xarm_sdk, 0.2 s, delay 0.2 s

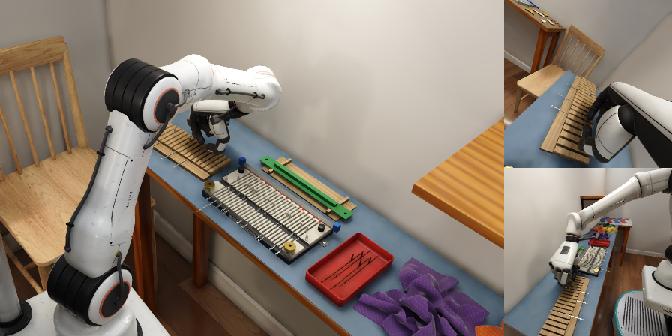R 543 311 39, -2 7 -100, -5 100 7, 2, tips 24 49 155, 26 84 157, 9 62 105, -14 58 93, -30 56 83. Base. Camera -181 -648 936, 53 57 -62, 77 -63 8
arm.set_servo_cartesian([542.6, 311.4, 38.6, 175.9, -1.1, -177.3])
arm.set_gripper_position(14)
arm.move_thumb(24.2, 49.4, 155.0)
arm.move_index(25.6, 84.4, 156.7)
arm.move_middle(8.9, 61.7, 104.6)
arm.move_ring(-13.9, 57.8, 93.0)
arm.move_little(-30.3, 56.5, 83.0)
base.move(0.0, 0.0, 0.0)

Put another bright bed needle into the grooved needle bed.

arm.set_servo_cartesian([549.3, 334.8, 35.7, 175.1, -0.3, -177.3])
arm.move_thumb(24.3, 49.5, 155.0)
arm.move_index(25.5, 83.5, 156.6)
arm.move_middle(8.9, 61.7, 105.4)
arm.move_ring(-14.0, 57.4, 93.7)
arm.move_little(-30.4, 55.6, 84.5)
base.move(0.1, 0.0, 0.0)
